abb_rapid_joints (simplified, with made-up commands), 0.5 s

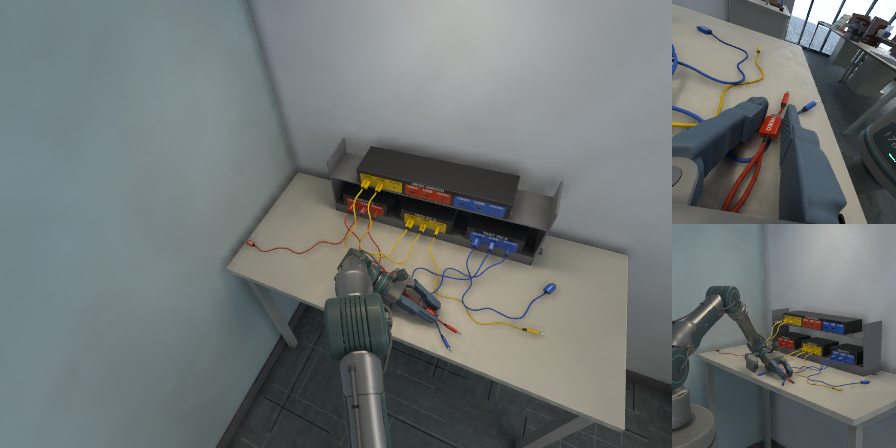R joints -26 61 76 -50 97 -34, 585 63 18, -16 -93 -34, -99 17 1, 21. Torso joints 26. Base. Camera 151 27 945, 54 34 -77, 38 -91 -13
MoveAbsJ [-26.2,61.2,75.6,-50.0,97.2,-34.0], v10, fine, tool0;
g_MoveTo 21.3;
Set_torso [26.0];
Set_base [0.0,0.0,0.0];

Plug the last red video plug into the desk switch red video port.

MoveAbsJ [-26.2,61.1,75.8,-50.0,97.2,-34.0], v10, fine, tool0;
g_MoveTo 36.3;
Set_base [-0.1,-0.1,0.0];
